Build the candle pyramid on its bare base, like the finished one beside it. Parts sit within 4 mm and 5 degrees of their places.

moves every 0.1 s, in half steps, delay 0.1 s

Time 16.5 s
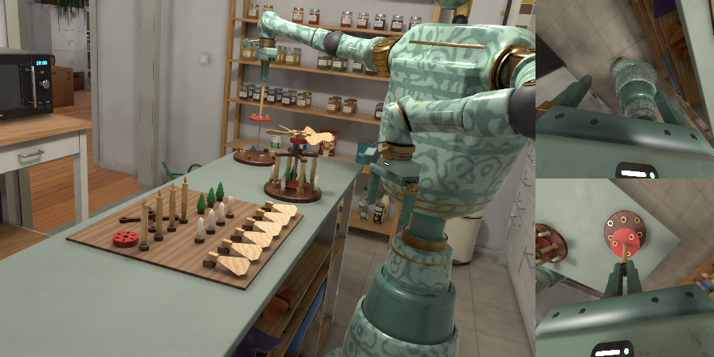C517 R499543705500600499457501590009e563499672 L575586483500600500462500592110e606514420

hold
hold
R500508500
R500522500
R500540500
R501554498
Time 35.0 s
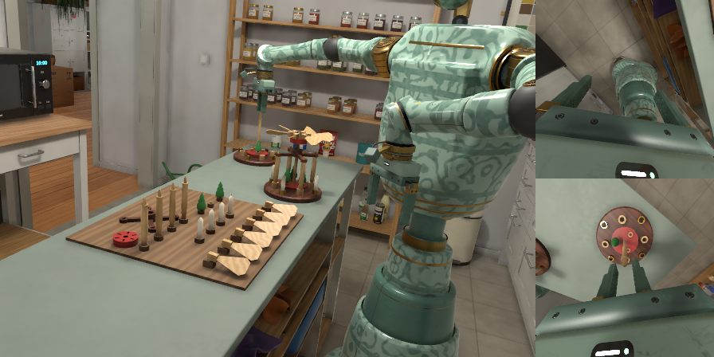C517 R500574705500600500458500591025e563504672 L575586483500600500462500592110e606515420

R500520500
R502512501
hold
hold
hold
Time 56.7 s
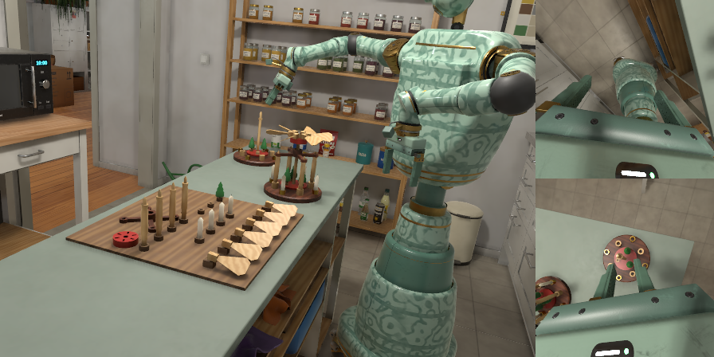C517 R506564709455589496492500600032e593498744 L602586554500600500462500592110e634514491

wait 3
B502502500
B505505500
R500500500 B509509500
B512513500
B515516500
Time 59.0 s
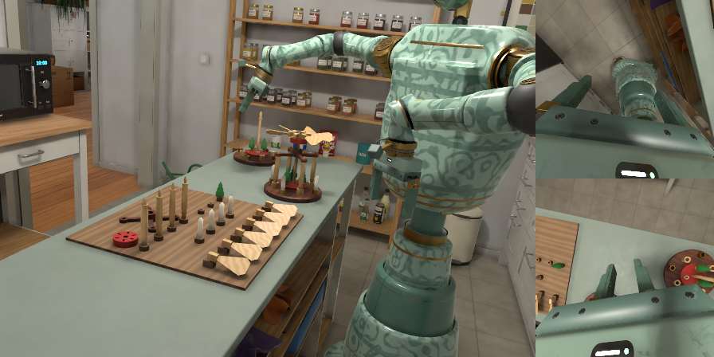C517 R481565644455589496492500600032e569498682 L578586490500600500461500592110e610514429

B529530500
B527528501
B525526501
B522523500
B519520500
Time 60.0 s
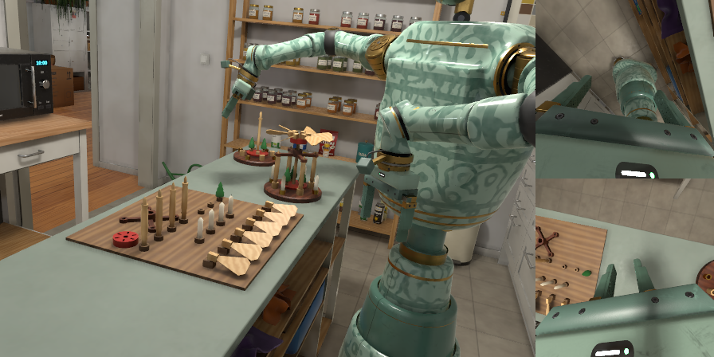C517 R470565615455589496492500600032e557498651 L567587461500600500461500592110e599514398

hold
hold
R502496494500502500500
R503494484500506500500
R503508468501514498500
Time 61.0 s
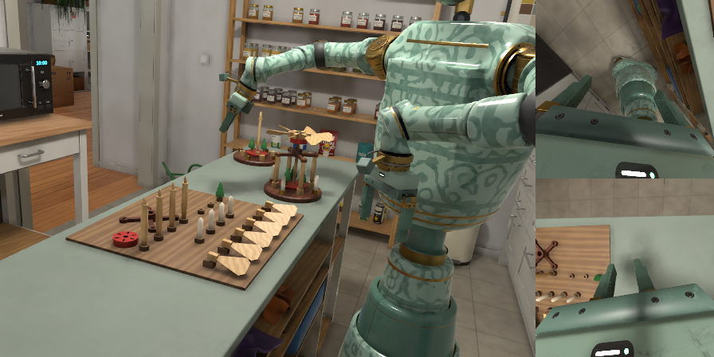C517 R471576600458591507517500599032e547508646 L566586461500600500461500592110e598514398

R509556434499530498500
R508552438499528498500
R508558431499530498500
R508564423499534498500
R507566427499532498500
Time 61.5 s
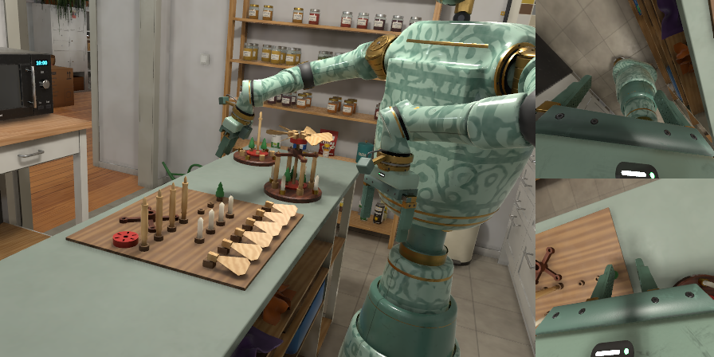C517 R473591582465592517543500590038e535526633 L566586461500600500461500592110e598514398

R506560439499526498500
R505548462498516499500
R503532482500508500500
R504516495
Re496496499
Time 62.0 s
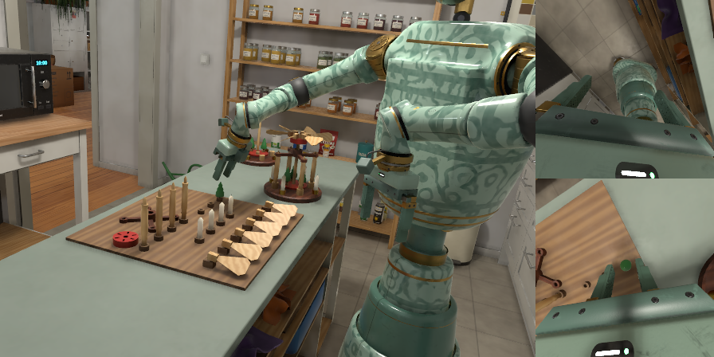C517 R474604571469593522558500581038e529539619 L566586461500600500461500592110e598514398

hold
R500498500
R500500500498500499500
Re491482502
Re483466501
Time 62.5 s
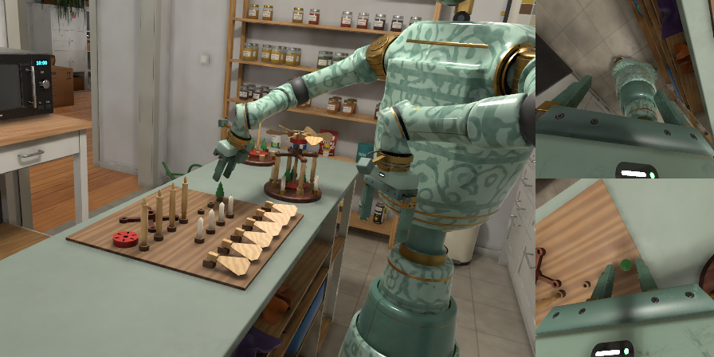C517 R474604570470593521558500582038e529538619 L566586460500600500461500592110e598514398

Re481460501
Re482462499
Re480462496
Re482462497
R502498501e483464495
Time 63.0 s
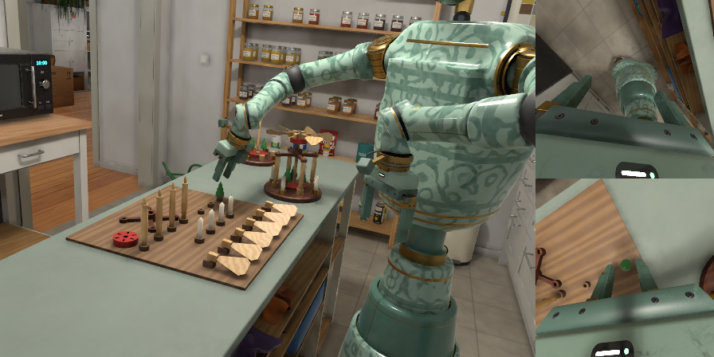C517 R474604571469593522558500582038e524529619 L566587461500600500461500592110e598514398

Re489472497
hold
hold
hold
R500510500
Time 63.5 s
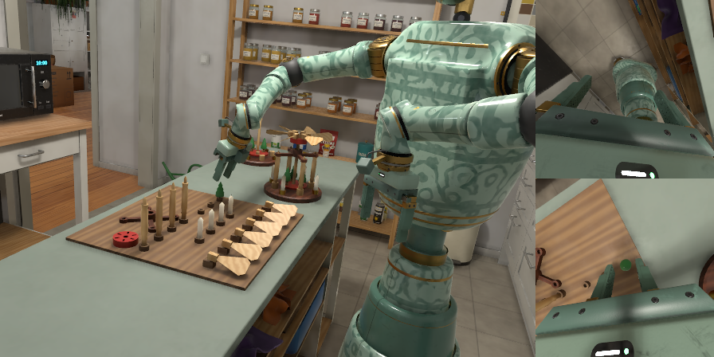C517 R474604571469593521558500582038e522524618 L566586461500600500461500592110e598514398

R499520498
R499532498500502500500
R499538498
R500542500500500500500
R500542500
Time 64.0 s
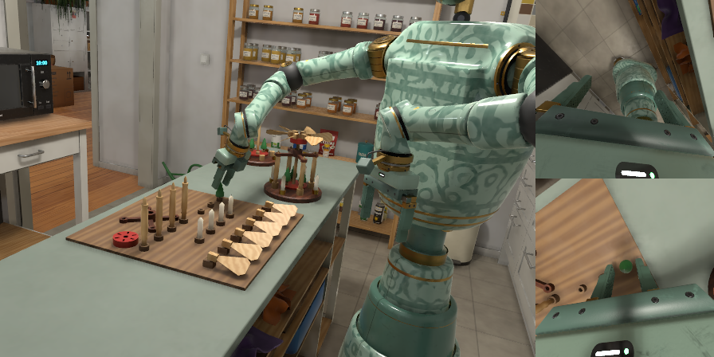C517 R474611570470593522559500581038e521527616 L566586460500600500461500592110e598514398

R502534501
R502524501
R500514500
R500506500
hold
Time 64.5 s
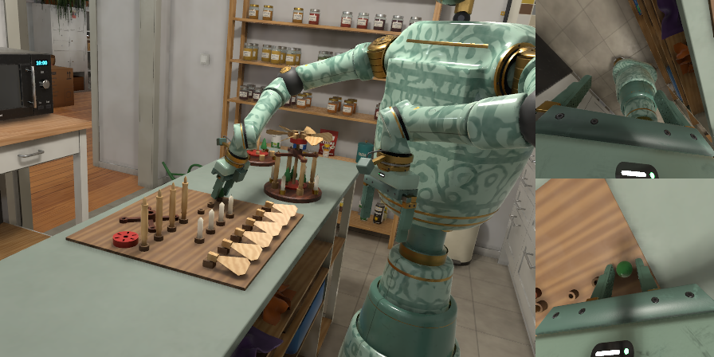C517 R474618570470593522558500581038e522531614 L566586460500600500461500592110e598514398

hold
R502498501500500500484
hold
R500500500
hold
R500492500
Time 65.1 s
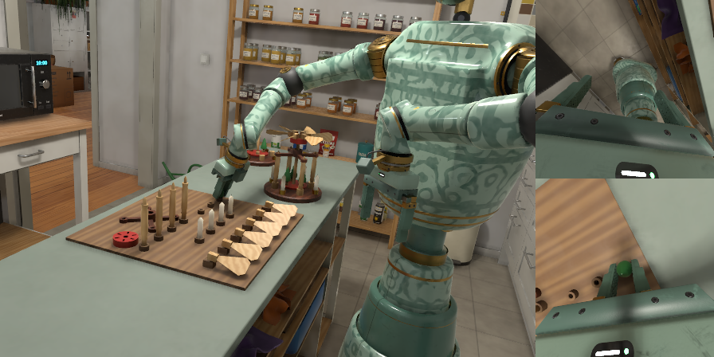C517 R474618570470593522558500581024e522531613 L566586460500600500461500592110e598514398

R500482500
R501472504
R500466513500502500500
R500468534500508500500
R498472562500514500500
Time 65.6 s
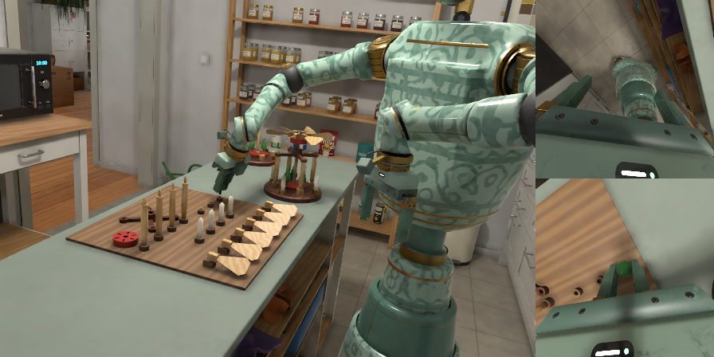C517 R474612572470593522559500581024e522529616 L566586460500600500461500592110e598514398

R496480589500520500500
R495484607500524500500
R498490616500526500500
R498492616500526500500
R502494618500526500500
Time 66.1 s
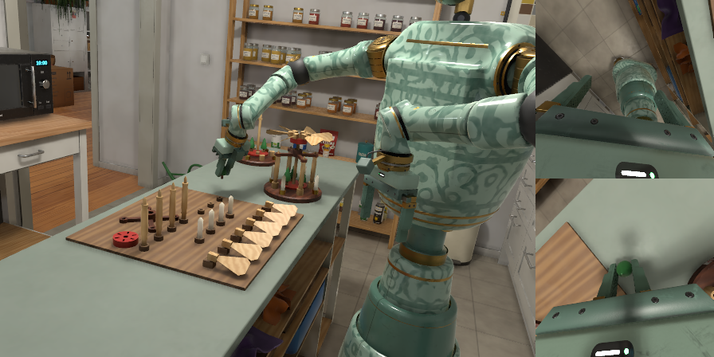C517 R473608597475593527574500568024e529523628 L566586461500600500461500592110e598514398

R505496616500526500500
R507496617502526501500
R511500616502526501500
R516500615500524500500
R522500615500524500500
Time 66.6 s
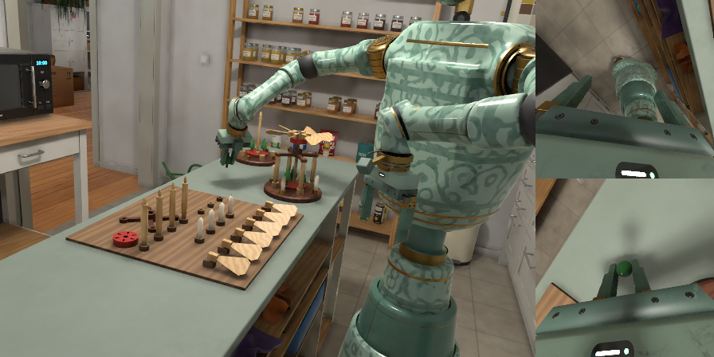C517 R475608627482593533587500549024e537518638 L566586461500600500461500592110e598514398

R528498615500522500500
R533498612500518500500
R536496609500514500500
R541494608502512501500
R543492607502510501500
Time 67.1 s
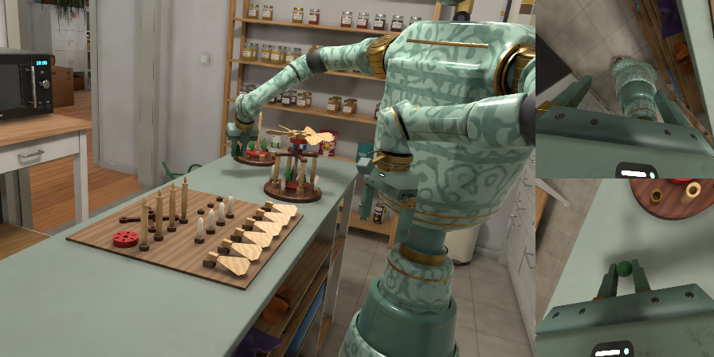C517 R482608656487593535594500533024e546513645 L566586461500600500461500592110e598514398

R548490606500508500500
R548490604500506500500
R550490605500506500500
R547496600
R545500593500504500500
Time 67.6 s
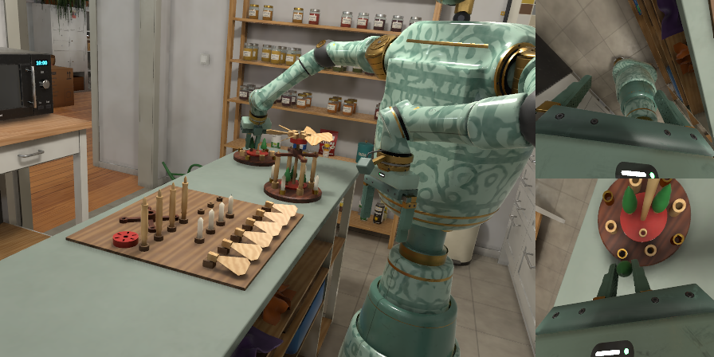C517 R495606684490593536596500527024e553508649 L566586461500600500461500592110e598514398

R536504574500504500500
R523510549
R510512524
R504506507
hold
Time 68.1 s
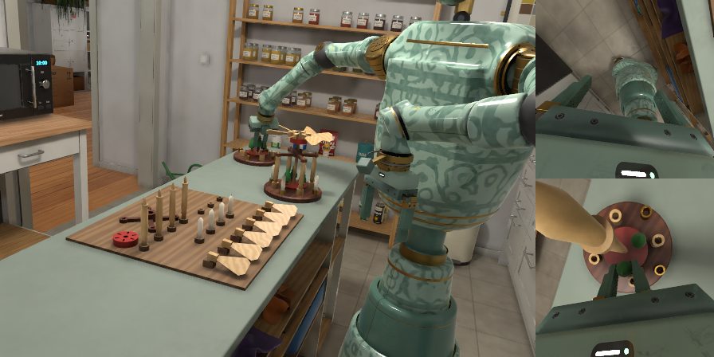C517 R501608698490593536597500525024e553509649 L566586461500600500461500592110e598514398

R502498501502502501500
hold
hold
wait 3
R499500498
hold
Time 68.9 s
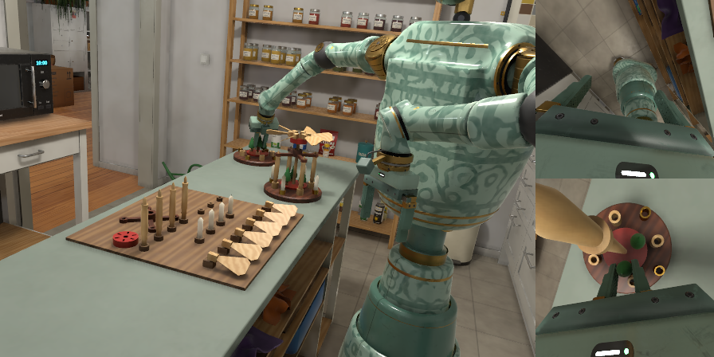C517 R501608698490593537597500525024e553509649 L566586461500600500461500592110e598514398

hold
hold
R500500500498500499500
R498502499
R498506499498500499500
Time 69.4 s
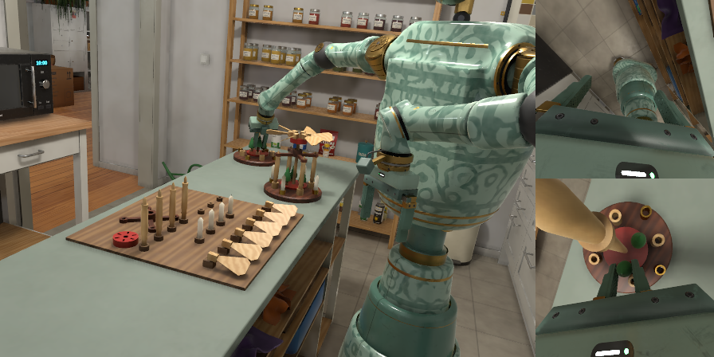C517 R501608698491593536597500525024e553509649 L566586461500600500461500592110e598514398

R498508499
R498508499
R498510499
R500510500
R502510501
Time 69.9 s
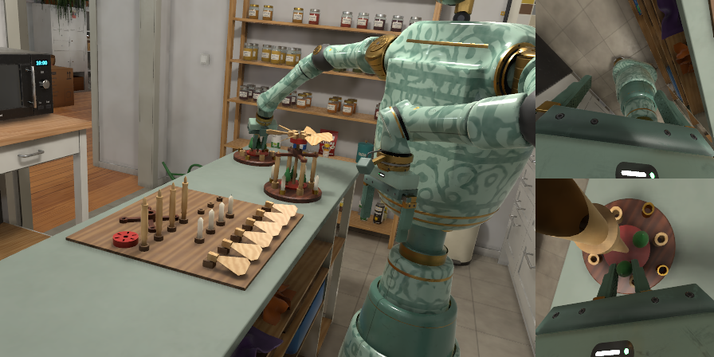C517 R500610698491593535597500525024e551511648 L566586461500600500461500592110e598514398

R501510498
R500508500
R500506500
hold
hold
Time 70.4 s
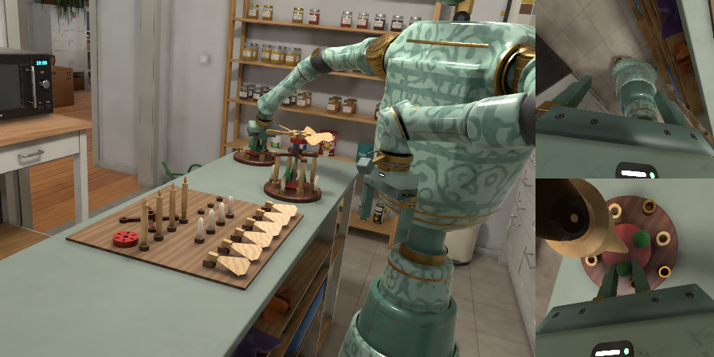C517 R500613698491593536597500525024e550513647 L566586461500600500461500592110e598514398

R501500498499500498508
hold
R500500500500500500500
hold
R502496501
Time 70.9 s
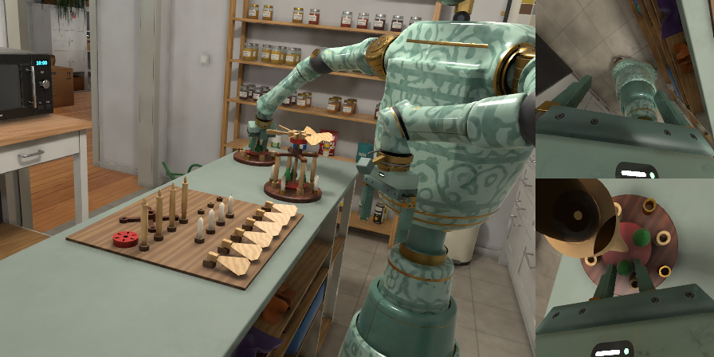C517 R500613698492593535597499524032e550514647 L566586461500600500461500592110e598514398

R502486501
R501472498
R501454498
R498440491500498500500
R492432470498490499500
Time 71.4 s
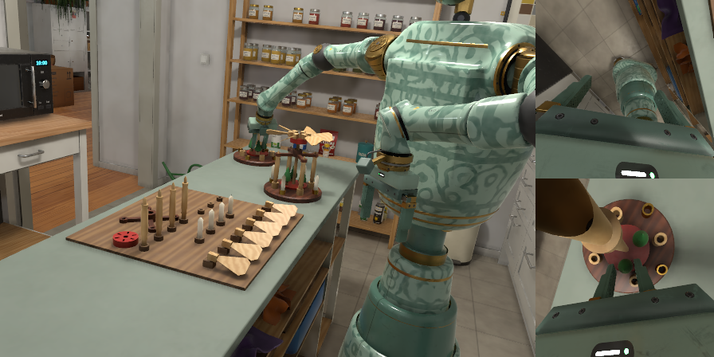C517 R500608697491593535597500525032e553510649 L566586461500600500461500592110e598514398

R481430444498484499500
R475436424498478499500
R471444410496476499500
R469452403496474499500
R468456398497472497500
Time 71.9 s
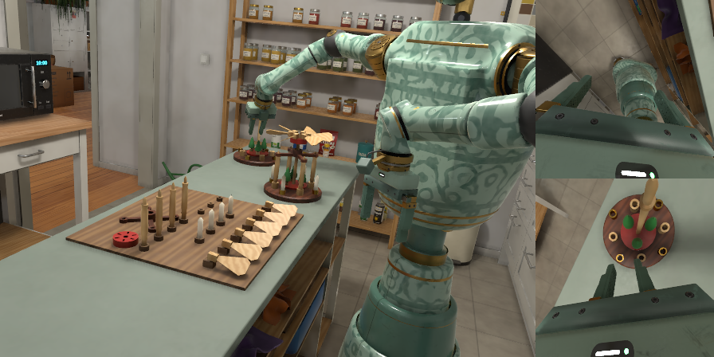C517 R495591683487594533592500539032e561498652 L566586460500600500461500592110e598514398

R467464394497470497500
R470470393496470499500
R473478389496470499500
R477482389497472497500
R478488387497472497500
